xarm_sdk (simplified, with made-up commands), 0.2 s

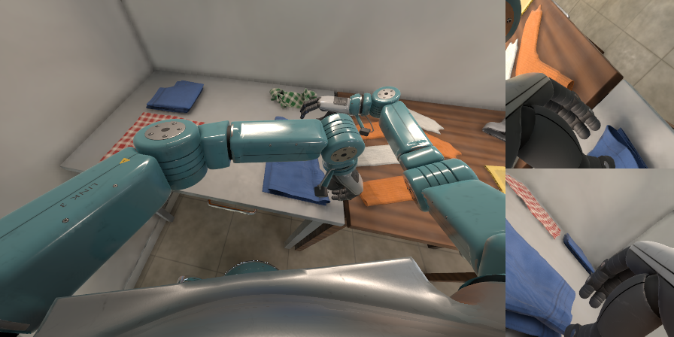R 629 -261 877, 33 44 -84, 26 81 53, 32, tips 15 23 124, 21 70 125, 4 70 125. L 332 -237 868, 15 17 -97, 26 94 21, 32, tips 15 -23 124, 21 -70 125, 4 -70 125. Base. Head -6 57. Camera 155 -7 1303, 54 -5 -84, -10 -100 0
right.set_servo_cartesian([629.0, -261.3, 877.0, 147.7, 8.5, 156.8])
right.set_gripper_position(282)
right.move_thumb(15.0, 23.5, 124.3)
right.move_index(21.3, 70.4, 125.0)
right.move_middle(4.1, 70.2, 125.2)
left.set_servo_cartesian([331.8, -236.6, 867.8, 167.9, 5.6, 163.3])
left.set_gripper_position(280)
left.move_thumb(15.0, -23.5, 124.1)
left.move_index(21.3, -69.7, 125.2)
left.move_middle(4.2, -70.4, 124.9)
base.move(0.0, 0.0, 0.0)
head.move(-5.6, 57.2)

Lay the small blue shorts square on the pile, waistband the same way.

right.set_servo_cartesian([625.7, -262.8, 889.9, 147.7, 8.5, 156.9])
right.move_thumb(14.9, 23.4, 124.3)
right.move_index(21.3, 70.3, 125.0)
right.move_middle(4.4, 70.9, 125.3)
left.set_servo_cartesian([332.8, -235.1, 882.9, 167.9, 5.6, 163.2])
left.set_gripper_position(281)
left.move_thumb(15.0, -23.6, 124.1)
left.move_index(21.1, -70.5, 125.2)
base.move(0.0, 0.2, 0.0)
head.move(-5.5, 57.2)
